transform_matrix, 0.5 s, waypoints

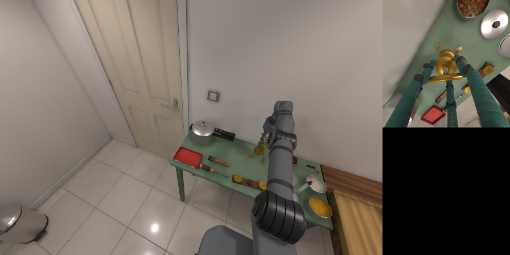R 760 10 173, 7 -2 -100, -17 -99 0, 58. Base. Camera 15 202 922, 64 29 -71, 41 -91 0
matrix: 0.983 -0.172 0.068 0.760 -0.171 -0.985 -0.015 0.010 0.069 0.003 -0.998 0.173; gripper: 0.058
base: 0.000 0.000 0.000

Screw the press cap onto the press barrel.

matrix: 0.983 -0.172 0.068 0.760 -0.171 -0.985 -0.015 0.010 0.069 0.004 -0.998 0.173; gripper: 0.098
